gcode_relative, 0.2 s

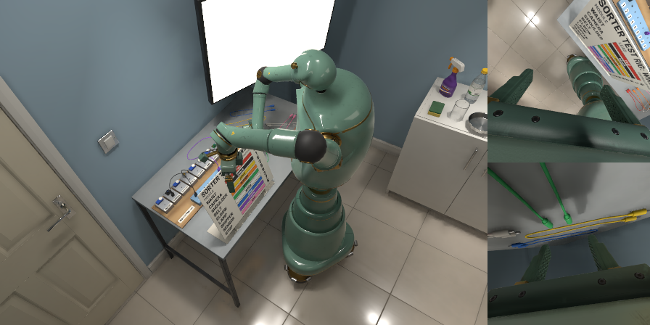R 360 -415 61, 22 -79 -57, 96 27 -1, 61. L 378 288 500, 0 0 -100, 0 -100 0, 110. Base. Camera 222 1044 1487, 9 -64 -77, -100 -3 -10

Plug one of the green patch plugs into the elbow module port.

T1 G91 G1 X5.8 Y-7.3 Z-17.5 A0.3 B-0.3 C1.2 S24.0
